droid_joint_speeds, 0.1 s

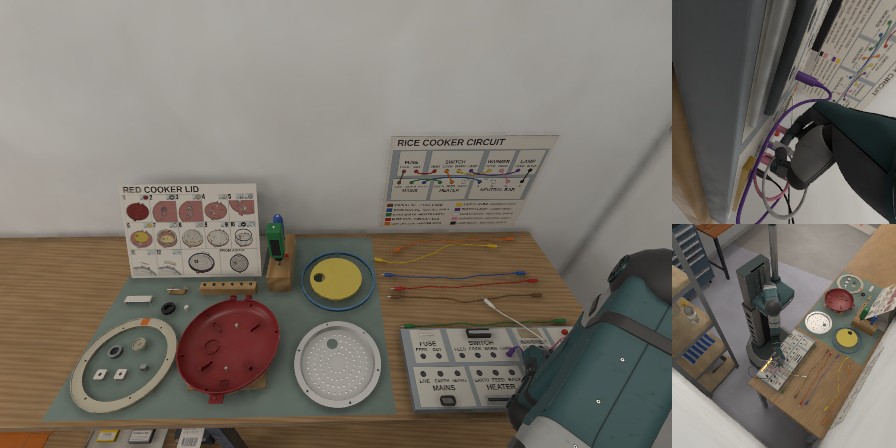R joints 39 54 139 -85 -76, 409 -321 53, 19 -91 -38, 98 21 0, 0, tips 18 36 107, 18 55 109, 6 45 63. Torso joints 646. Base. Camera 24 181 805, 74 8 -66, 10 -99 0

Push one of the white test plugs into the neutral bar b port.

[0.00, 0.01, -0.03, 0.02, 0.00, 1.00, 0.000, 0.000, 0.000, 0.000, 0.000, 0.000, 0.000, 0.000, 0.000, 0.000, 0.000, 0.000, 0.00]
